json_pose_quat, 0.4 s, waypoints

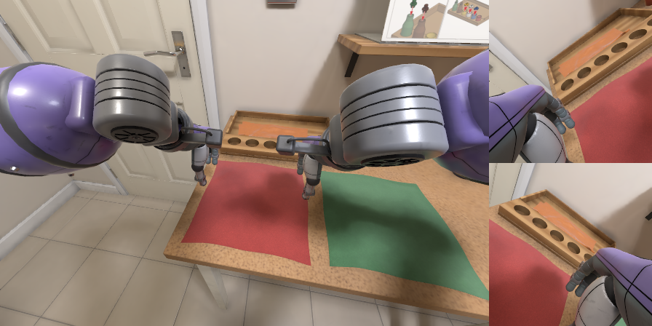R 472 -81 90, 0 -1 -100, 100 -2 0, 52, tips 15 14 124, 21 80 125, 4 82 125, -13 82 122. L 477 132 91, 0 0 -100, -100 2 0, 51, tips 15 -15 124, 21 -81 125, 4 -81 125, -13 -82 122. Base. Head 8 42. Camera 214 12 361, 74 10 -67, 14 -99 0
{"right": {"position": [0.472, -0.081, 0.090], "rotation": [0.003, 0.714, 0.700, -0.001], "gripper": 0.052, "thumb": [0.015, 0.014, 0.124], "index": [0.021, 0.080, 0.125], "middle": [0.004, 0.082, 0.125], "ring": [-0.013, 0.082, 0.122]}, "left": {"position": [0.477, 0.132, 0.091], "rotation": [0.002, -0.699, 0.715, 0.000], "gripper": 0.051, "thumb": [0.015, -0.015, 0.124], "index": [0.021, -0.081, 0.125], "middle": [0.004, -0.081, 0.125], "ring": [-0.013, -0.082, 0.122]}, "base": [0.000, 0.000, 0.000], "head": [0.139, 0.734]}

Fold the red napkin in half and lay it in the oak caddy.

{"right": {"position": [0.461, -0.081, 0.041], "rotation": [0.002, 0.718, 0.696, -0.001], "thumb": [0.015, 0.013, 0.124], "index": [0.021, 0.081, 0.125], "middle": [0.004, 0.080, 0.125], "ring": [-0.013, 0.081, 0.122]}, "left": {"position": [0.465, 0.129, 0.042], "rotation": [0.003, -0.697, 0.717, 0.000], "gripper": 0.052, "thumb": [0.015, -0.013, 0.124], "middle": [0.004, -0.080, 0.125]}}
